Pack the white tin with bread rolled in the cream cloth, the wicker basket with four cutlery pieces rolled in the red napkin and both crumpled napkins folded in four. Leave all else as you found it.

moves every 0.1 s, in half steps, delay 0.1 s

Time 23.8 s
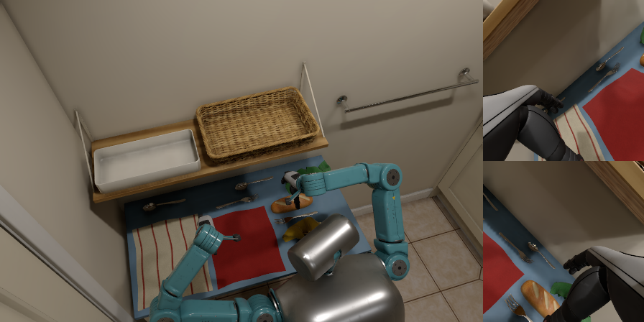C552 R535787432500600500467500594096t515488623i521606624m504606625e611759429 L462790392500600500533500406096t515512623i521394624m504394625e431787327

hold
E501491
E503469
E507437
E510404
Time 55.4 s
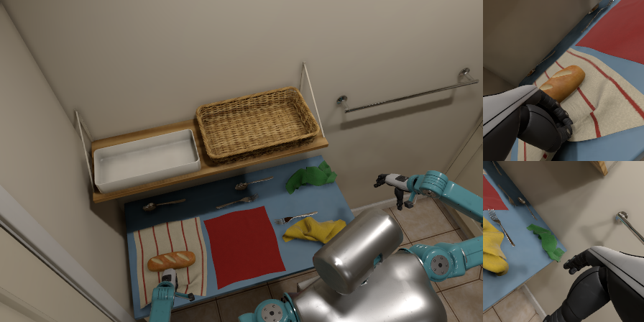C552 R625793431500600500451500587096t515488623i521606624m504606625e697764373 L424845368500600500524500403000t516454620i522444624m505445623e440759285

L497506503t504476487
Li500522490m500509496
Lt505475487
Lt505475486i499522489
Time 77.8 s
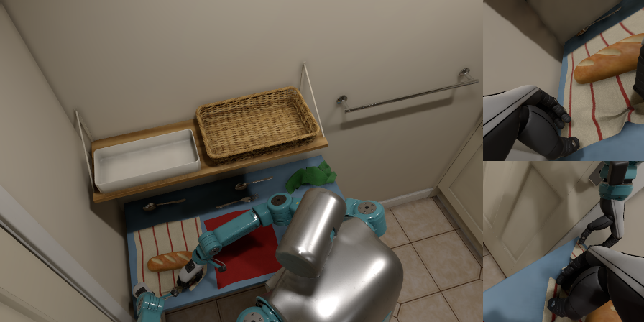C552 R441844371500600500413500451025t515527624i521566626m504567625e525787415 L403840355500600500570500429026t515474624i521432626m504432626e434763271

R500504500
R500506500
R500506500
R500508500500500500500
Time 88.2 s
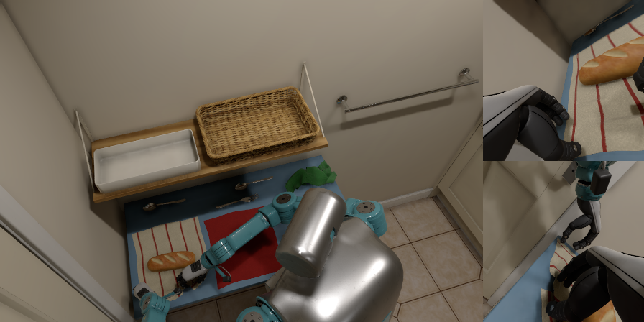C552 R440842369482598495405481476036t515522624i521572625m504573625e531793420 L403839355495600503576505435040t515481625i521426626m504425625e434764271

R493500495495500516500e513518502
R493500495497500515500
R494500494499500514500
R495502496498500513500
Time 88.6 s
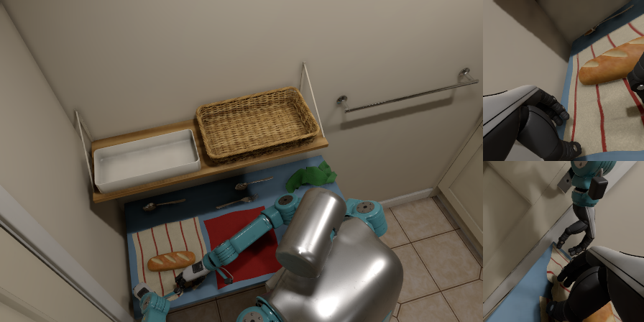C552 R438841368471595493408470476036t515522624i521572625m504573625e534797420 L403839355495600503576505435040t515481625i521426626m504425625e434764271

R494502497497500511500
hold
hold
hold
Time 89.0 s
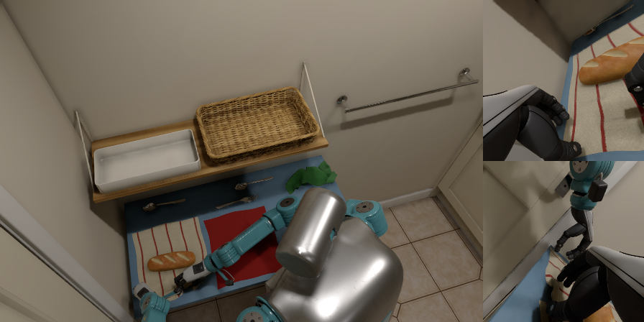C552 R438842368467594492409466477036t515522624i521572625m504573625e535799420 L403839355495600503576505435040t515481625i521426626m504425625e434764271

hold
R500502500
R500504500
R500506500
R500506500
R500506500
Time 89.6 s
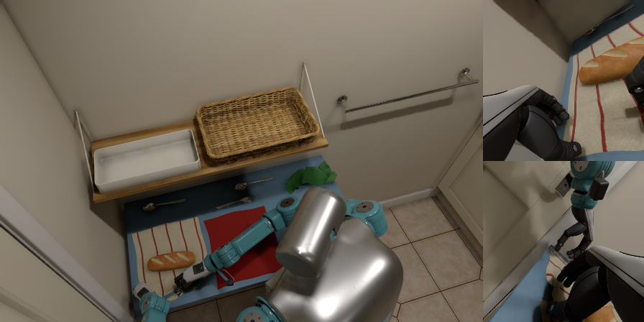C552 R437843368467594492409466477036t515522624i521572625m504573625e535799419 L403839355495600503576505435040t515481625i521426626m504425625e434764271

R502506499
R502508499
R500500500
hold
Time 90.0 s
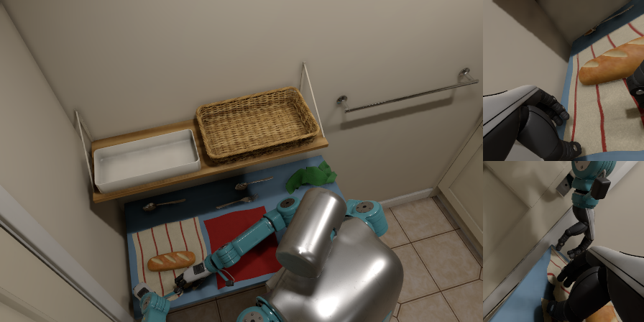C552 R438843368467594492409466476035t515523624i521572625m504573625e535800419 L403839355495600503576505435040t515481625i521426626m504425625e434764271

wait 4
Rt501499501
R500502500
Rt501498500
R500504500
hold
R506504499
R512504498
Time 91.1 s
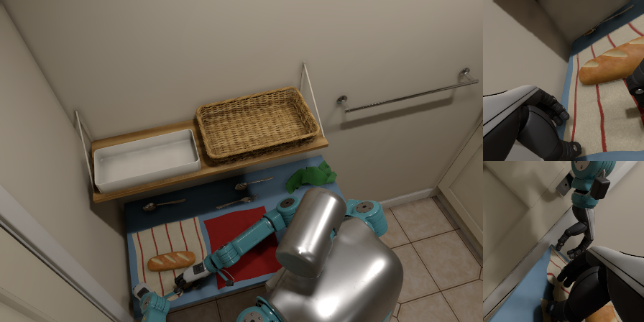C552 R438843368467594492409466476035t515522624i521572625m504573625e535800419 L403839355495600503576505435040t515481625i521426626m504425625e434764271

R516502496
R518502495t500497501
R519502497
R517504498t500496501
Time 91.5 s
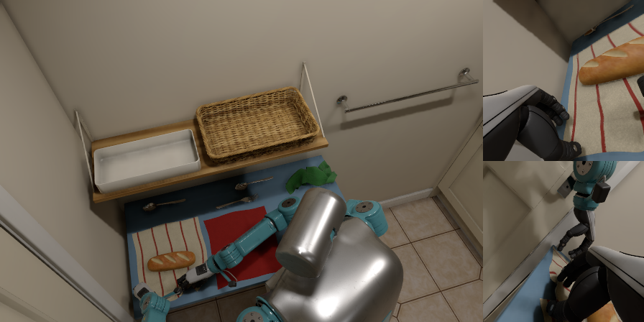C552 R441843367466594492409465476035t515522624i521572625m504573625e538802421 L403839355495600503576505435040t515481625i521426626m504425625e434764271

R517504498
R516504496
R519504497
R519504497
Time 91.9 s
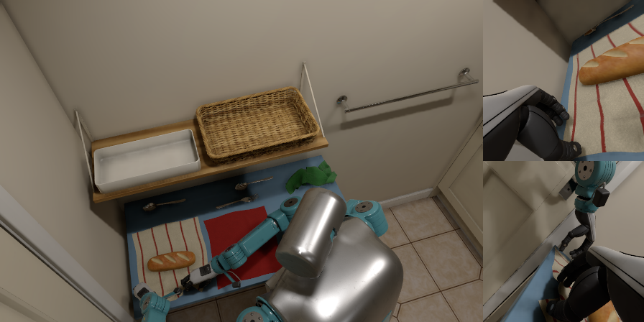C552 R444843366466594492409465476035t515522624i521572625m504573625e540803422 L403839355495600503576505435040t515481625i521426626m504425625e434764271

R517504498t501495500
R516504496
R518504495
R519504497t500496501
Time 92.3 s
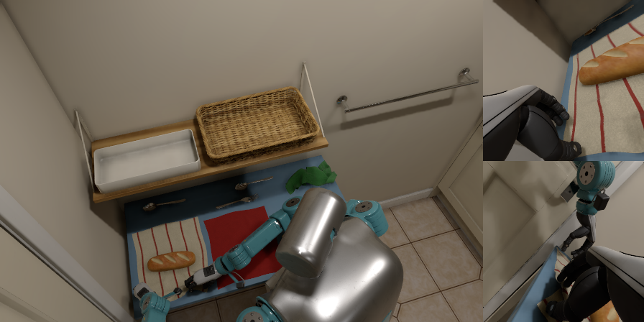C552 R448843365466594492409465477036t515521624i521572625m504573625e542805423 L403839355495600503576505435040t515481625i521426626m504425625e434764271

R517502498
R517502498
R512504498
hold
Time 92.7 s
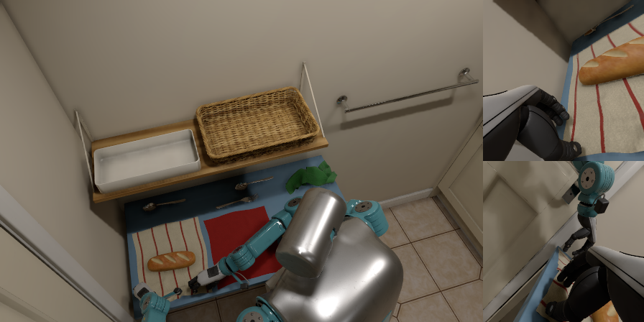C552 R451843365466594492409465477037t515521625i521572625m504573625e544806424 L403839355495600503576505435040t515481625i521426626m504425625e434764271

hold
hold
R498504501500502496500 L500502500500496500500
R494502501502506490500 L501504502499492498500
R493502499502508487500 L502506504499490498500
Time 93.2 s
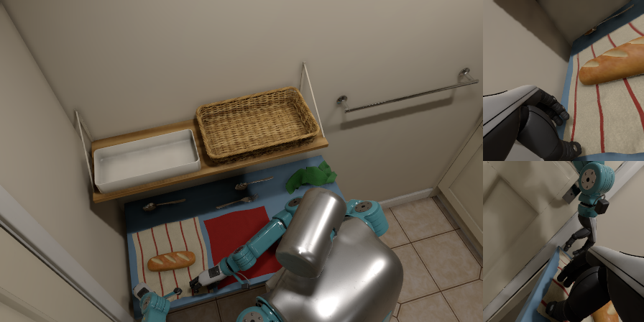C552 R451843365470595493408469478037t515521625i521572625m504573625e543805423 L403840355496600503577505437040t515481625i521426626m504425625e434764271

R493500499504510486500 L499506503499488498500
R494500501503510485500 L501506502499488498500
R493500499501510486500t500499500 L501508502499488498500
R494500501501512486500t500502499 L501510502500488500500
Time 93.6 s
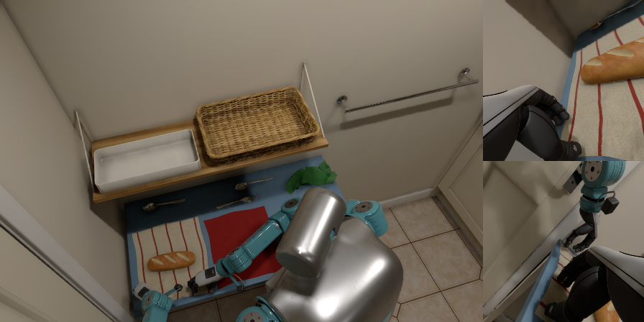C552 R450843365478598496404478483039t515518625i521572625m504573625e538803420 L403841355497600502582504443040t515481625i521426626m504425625e433765273

R495500498501512486500t500503499 L499510503500490500500
R494502501502510487500 L499508503500492500500
R496504500502510487500 L499508503500492500500
R497504499502508487500 L500508500500494500500
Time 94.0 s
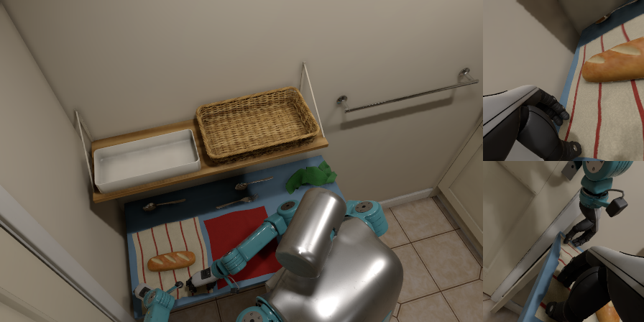C552 R450844365489599499401489492037t515521624i521572625m504573625e534801416 L403843356497600502586504450040t515481625i521426626m504425625e432766276

R497506499502508490500 L500506500500496500500
R497506499501506493500 L500506500500496500500
R498506501499506494500 L499504503
hold
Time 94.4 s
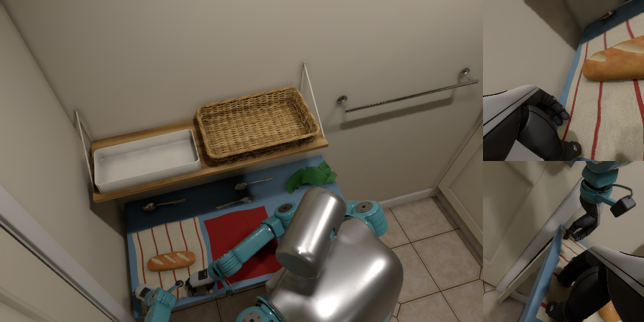C552 R449845365495600500400495496037t515521624i521572625m504573625e532800413 L403844356497600501588504452040t515481625i521426626m504425625e431767276

L500502500
hold
hold
hold
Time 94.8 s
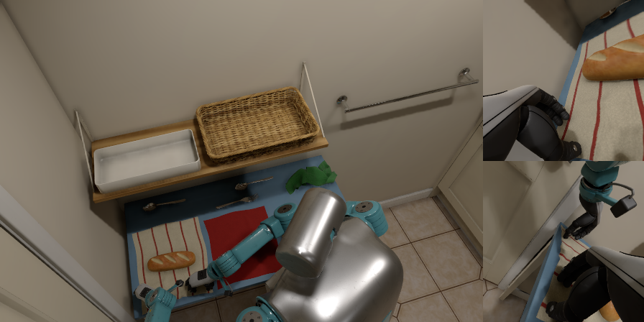C552 R449845365496600499400496497036t515521624i521572625m504573625e532800413 L403844356497600501588504452040t515481625i521426626m504425625e431767277

R500502500t500501501
R500504500 L500504500
R500506500 L500506500
L500508500
L500510500t501500500
Rt501500500
L500508500
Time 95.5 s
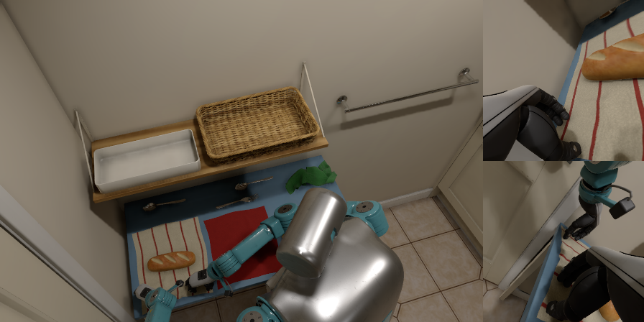C552 R449845365496600499400496497036t515522625i521572625m504573625e532800413 L403845356497600501588503452040t514480624i521426626m504425625e431767277

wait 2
Rt501500499 L499506498t502500500
hold
Rt502499500 Lt502501500
L500506500
Lt502500501
hold
Lt503500501
L500508500
Rt502500500
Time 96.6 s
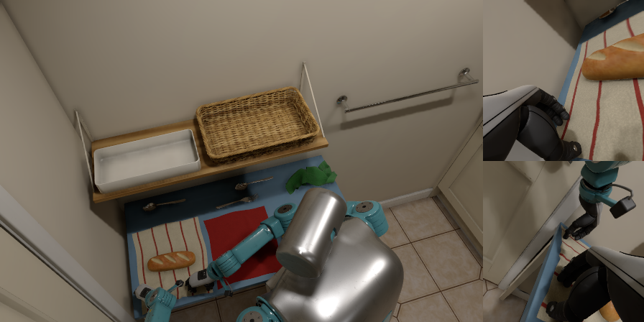C552 R449845365496600499400496497036t515521624i521572625m504573625e532800413 L403845356497600501588503452040t515481625i521426626m504425625e431767277

hold
Lt503500500
L500508500499500498500
Rt502500501 L498510501497500495500
L498508501t503501500
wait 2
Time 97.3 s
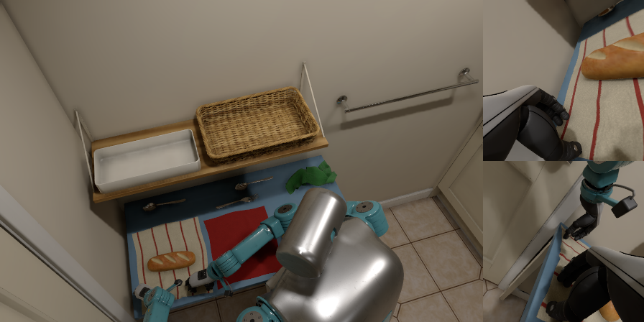C552 R449845365496600499400496497036t515522625i521572625m504573625e532800413 L403845356499600500588501452040t516481624i521426626m504426625e431767277

hold
L500508500
hold
Lt501500500
Rt502499500 L500510500m501500500
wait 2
Li500499500
Lt500499500
R500508500 L502508499
Li500498500m499500500
Rt501500500 Li500499500
Rt500505499i500497499m500498499 Lt500496500i500503500m500501500
R497508499t501509498i500494499m500497499 Lt500491498i500507499m500503499
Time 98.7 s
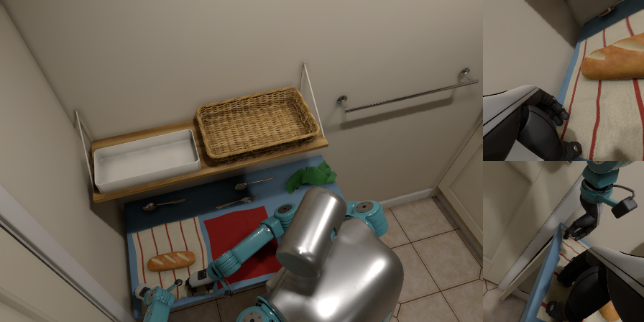C552 R450845365496600499400496497035t515522624i521571625m504572625e532800413 L403845356499600500588501452040t515481624i521426625m504426625e431767277

R496506500t501515497i500491498m500495499 L499510498t501483497i500511498m500505499
R496506500t502518496i499489498m500494499 Lt502479495i500513497m500507498
Rt501515496i499491498m500494499 L502508499t501486497m500506499
R497504499t500507498m500495499 L504508498t500495499i500505499m500504500
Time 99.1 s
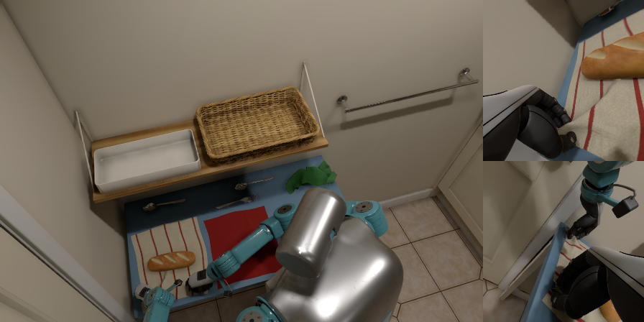C552 R449846365496600499400496497007t517541620i520559623m504565624e532800412 L403846356499600500588501452009t517461620i521439623m504433623e431767278

R496504500t499499501i500499500m500497500 Lt499503502i500500501m500502501
R496504502t499495502i501502501 Lt499505502
R496506502t499493503i501504502m500501501 L502510499t499506502i500497501m500499501
Rt499490503i500506502m500503502 Lt499509503i500494502m500498502
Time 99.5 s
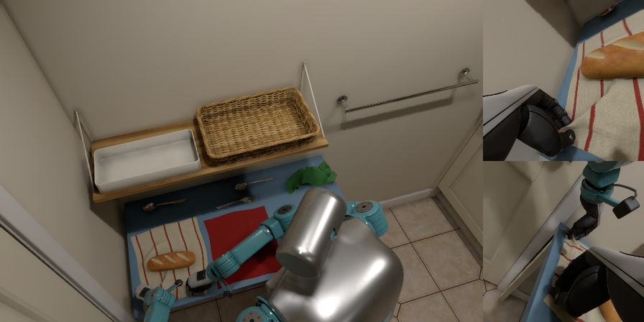C552 R448846365495600499400495497006t516540621i521559623m504562623e532800412 L403846356499600501588501452010t516463622i521440623m504435623e431767278

R498508501t499488503i500507502m500504502 L503510496t499511503i500493502m500497502
R496508502t499489503i500505502m500503501 Li500494502m500498502
Rt500489503i500504501m500502501 Lt500510502i500495501
R496510502t500492503i500501501m500500501 L501512497i500498501m500500501
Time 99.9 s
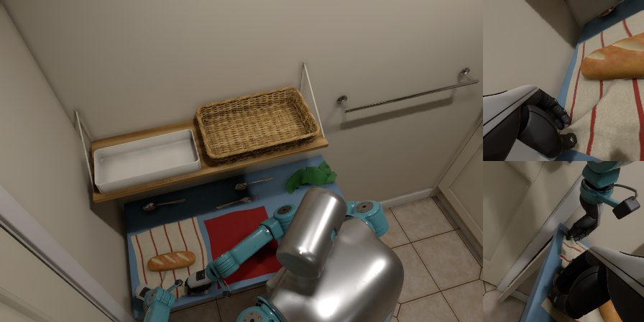C552 R448845365495600499400495497016t515534623i521565625m504566625e532800412 L403845356499600501588501452018t515468623i521435625m504434625e431767277

L501510497t500508502i500498501
R499510503t500495502i500498500m500498500 Lt500504502i500500501m500501501
R499510503t500501500i500496499m500498499 L503510496t500498500i500501500m500501500
R498508501502500499500t501507498i500493498m500496498 Lt501491498i500506498m500504499
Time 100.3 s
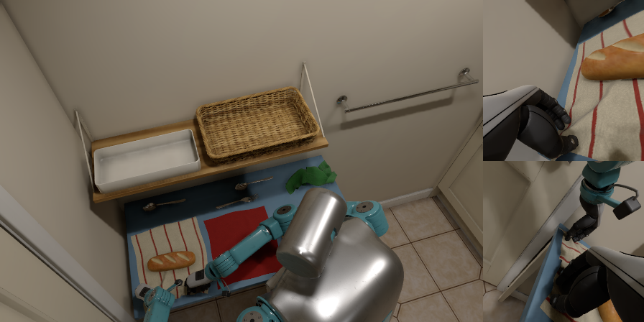C552 R447845365496600499400496497016t515533624i521564625m504564625e531800411 L403845356499600500588501452020t515470624i521434626m504435626e431767277

R496508502t501511497i500492497m500496498 Lt501485496i500511497m500506498
Rt501512497i500493498m500496499 Lt502485495i500510497
R496504500t501511496i500493498m500496499 Lt501487496i500508498m500504499
R497504499t501510496i500493498m500496499 Lt501493498m500503500
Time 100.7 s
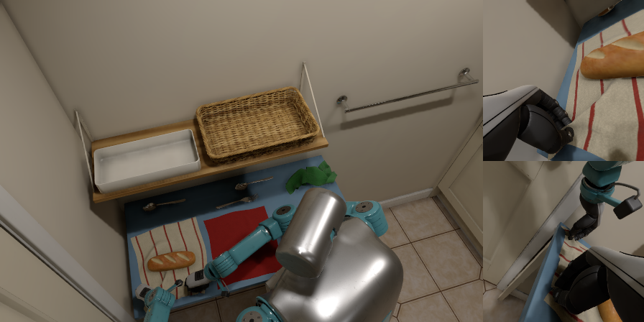C552 R447846365496600500400496497000t516543621i521556623m504559623e531799411 L403846356499600500588501452000t516457621i521443623m504441623e431767277

R497506499 L502508499t501494498m500502500
R496506500t501508497m500498500 Lm500503500
Lt500495499
R496508502 L502510499t500494498
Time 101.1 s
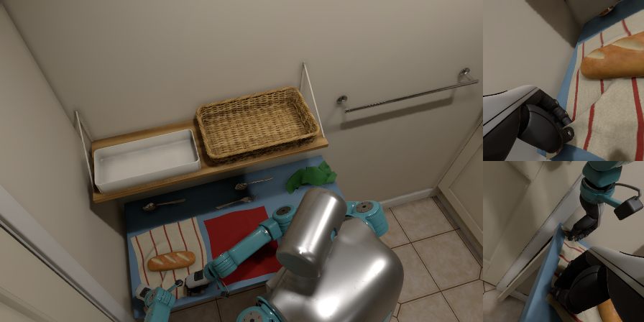C552 R446846365495600500400495497000t516544621i521556623m504556623e531799410 L403846356499600500588501452000t516457621i521443623m504442624e431767277

Rm500499500 Lt500493497i499506498m500503499
R496508502t501511496i499492497m500498499 L503510496t501490497i499508498m500504499
Rt501513495i499490497m500497499 Lt501488495i499509497
R496508502t502516493i499488496m500496499 Lt502484493i500512495m501506498
R496508502t502518492i499487495m500496499 Lt502483493i500513495
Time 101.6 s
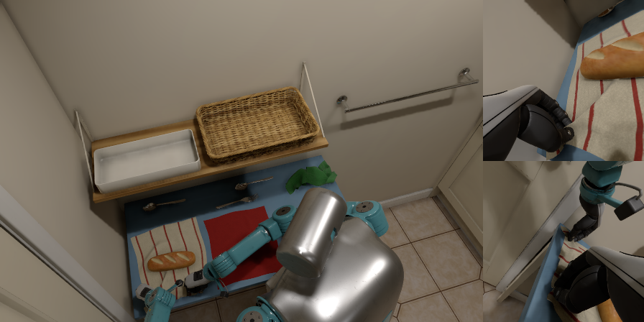C552 R445846365495600500400495497000t516544621i521555623m504555623e530799410 L403845356499600501588502452000t516457622i520443624m504443624e431767277

R496508502t503519491i499486494m500495498 Lt502481491i499515494m500507497
R496506502 L504512498t502479489i499516493m500508496
R496508502t504523488i499484492m500494497 Lt503475487i499519492m500509496
Rt504526486i499481491m501493497 Lt503472485i499521490m501510495
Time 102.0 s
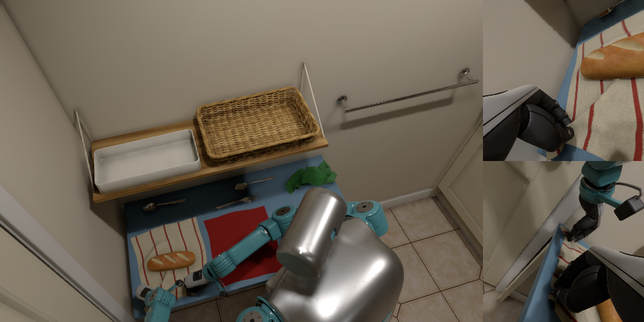C552 R445846365495600500400495497000t515545621i521554623m504554623e530799410 L403845356498600501588502452000t517457622i522443624m504444624e431767277

R496508502t505527485m501493497 L503510496t502471484m501511495
R496508502t505527485i499480491m501492497 L501510497i495521490
Ri500480490 Li500523489
Rt505528484i499480490m500492496 Lt504471484
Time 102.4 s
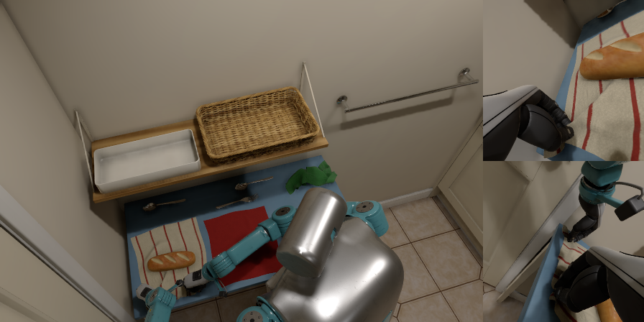C552 R444846365495600500400495497000t515545621i521554624m505553623e530799409 L404845356499600501588502452000t516457622i520443624m505445624e431767277

R500508500i499480490
Ri498480490
hold
Rt505528484m500492496
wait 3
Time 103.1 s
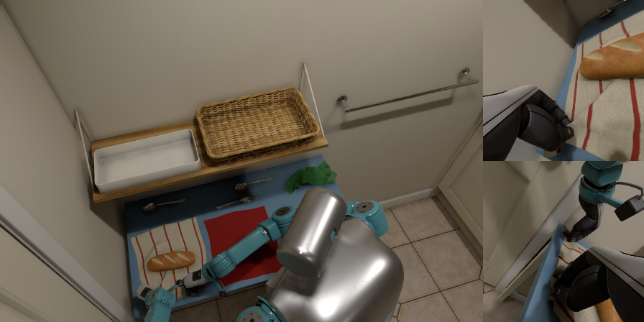C552 R444845365495600500400495497000t515545621i521553624m503553623e530799409 L404845356499600501587501452000t516457622i519443624m505445624e431767277

R500504500499500498500 L499508494
R499500498e495490503 L499504494499498498500
R498498496499502498500i498479490e492484506 L500502491
R500494496498502496500e491484505 L501498493m499511495
R501492493496500497500t505529484m501492496e495490503 L501496493497500499500
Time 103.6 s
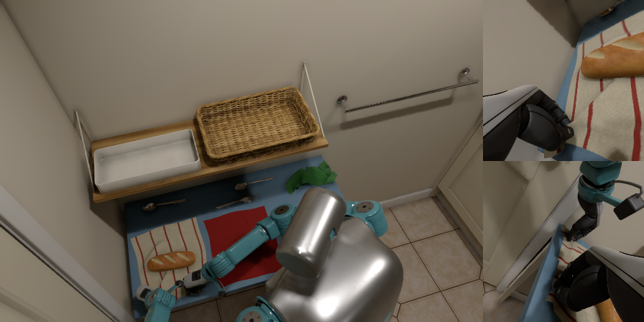C552 R445845364497600498400497498000t515545621i522553624m504552623e529796410 L404845355500600500588501452000t516456622i519443625m504445624e432767276

R501490493m501492496 L502492495
R501490493497500499500i497479489 L503492494499500498500i500524489
R501492493496500497500m501491496 L502492492499498498500t504470484
R502494492495500498500t504529483 L502492490
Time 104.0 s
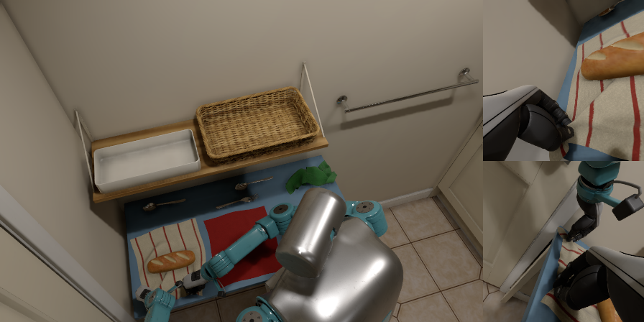C552 R445843363498600496400498498000t516546622i522553624m504552623e528795410 L405843354500600500588499453000t517457622i522443625m503446624e432766275

R502494490495500498500i497478489 L502494490t503469483m502511495
R502494487494500497500t504530483 L504494486497500499500i497525488
R504494482491500496500e494490501 L504494482
R507494478489500497500e493486504 L506494477497500499500
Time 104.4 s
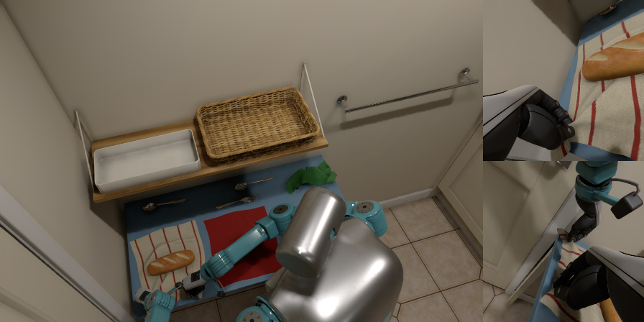C552 R445842360500600491400500498000t515546622i521553625m503551624e527795410 L405842351501600498588499453000t517456623i521443625m505446625e433765272

R506494477489500497500i498477488e496490500 L507496476t503469482m500511494
R506496474489500497500e497498495 L508496473497500499500
R506496474488500495500 L507496471496500497500
R506494474486500496500 L508496473496500497500
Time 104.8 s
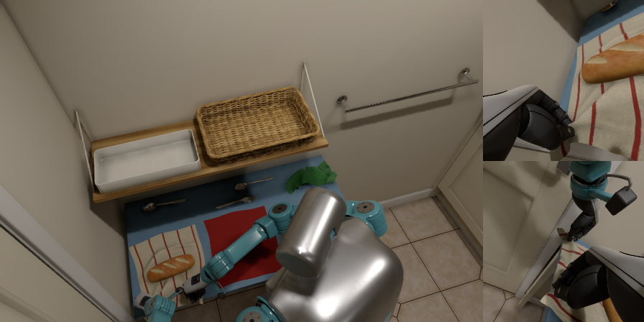C552 R447840353503598482400503498000t515546622i521554625m503551624e527794409 L407841344502600496588497453000t517456623i521443625m504446624e436763268

R507494476486500496500 L507494476496500497500
R505494479489500497500 L505494479495500498500
R503492485491500496500e496490500 L504492486
R502490492494500497500e493484508 L502490492497500499500
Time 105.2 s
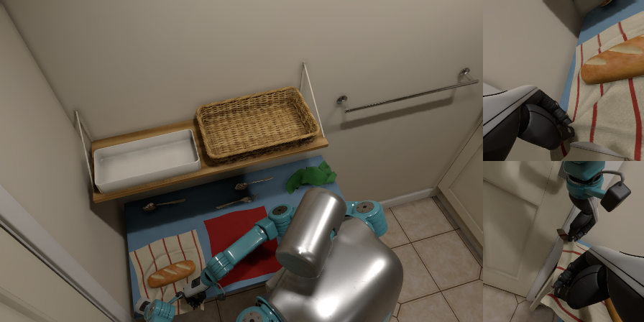C552 R448839349506597475400505497000t515546622i521554625m503551624e527794408 L408840341503600494588495453000t517456623i521443625m504446624e438762265

R500486500495500498500e495482512 L501486497495500498500
R499484507e498486513 L498484505
R496478514497500499500e498486513 L496480514496500497500
R495476516e495480516 L495478516496500497500
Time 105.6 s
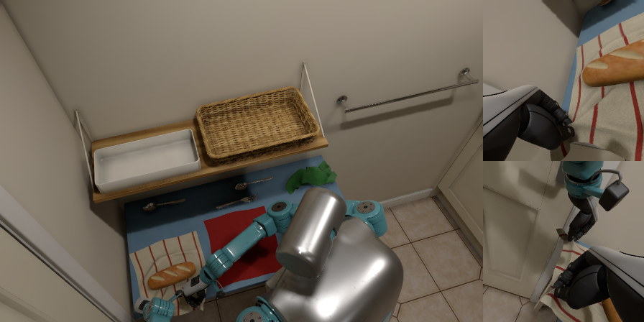C552 R448835350507596473400506497000t515546622i521554625m503551624e526790411 L408836341504600491588492453000t517456623i521443625m504446624e437761265

R493474517497500499500e493470522 L493476517495500498500
R494474519e495474521 L494476519496500500500
R495476521e498482517 L494480519495500498500
R494480519497500499500e499484514 L494482519495500498500
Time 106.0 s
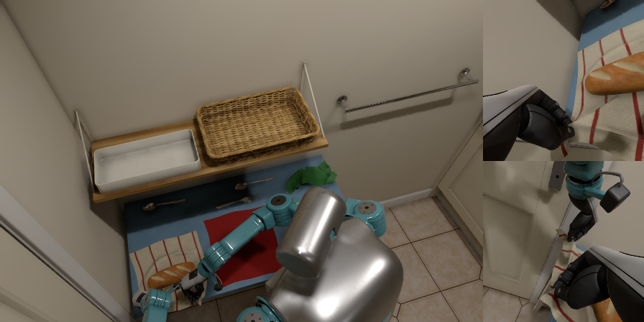C552 R447830354507596472400506497000t515546622i521554625m503551624e525785415 L407831345505599487588490454000t517456622i521443625m504446624e435762269

R496484518e499482514 L496484518495500498500
R494486519e499480514 L496488518495500498500
R496488518497500499500m502491495e499482514 L496490518495500498500
R494490519 L494492519495500498500
